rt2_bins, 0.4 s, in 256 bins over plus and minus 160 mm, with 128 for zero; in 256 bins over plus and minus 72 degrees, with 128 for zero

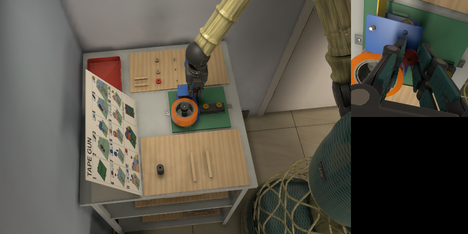R 563 -415 111, 0 0 -100, -100 1 0, 21. Base. Camera 682 320 1286, -2 -46 -89, -100 7 -1

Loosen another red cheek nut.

0 128 128 128 128 128 132 182 128 128 128
